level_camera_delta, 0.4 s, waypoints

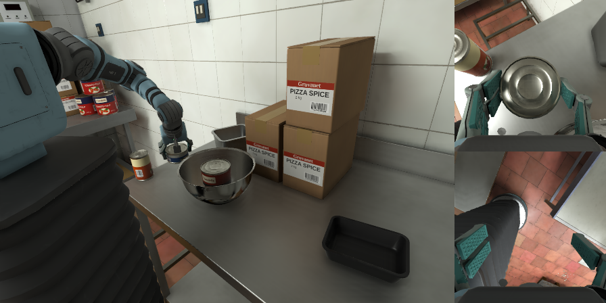R -284 147 69, 0 100 0, -23 0 -97, 120. L -229 398 851, -16 82 55, 96 1 27, 84. Camera 521, -4 44 90, 100 9 0

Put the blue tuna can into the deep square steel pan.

R499500499 L612460590502500500488
